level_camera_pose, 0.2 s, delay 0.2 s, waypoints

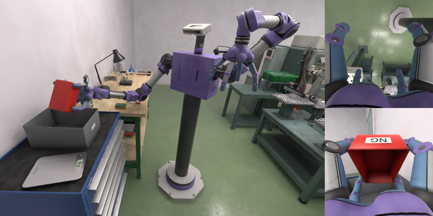R -509 355 788, -28 -30 -91, -74 68 0, 155, tips 0 -89 179, 84 2 179, 2 85 179, -86 -1 179. L 357 224 754, 0 100 0, -77 0 64, 195, tips 0 110 179, 110 0 179, 0 -110 179, -110 0 179. Camera 610, 2 46 89, 100 -5 0
R373589447472470409426568500155t500500500i500500500m500500500r500500500 L589556439500600500423500564195t500500500i500500500m500500500r500500500

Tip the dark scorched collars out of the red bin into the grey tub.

R376587442488488401416554503140t502516501i476485499m485477499r524515499
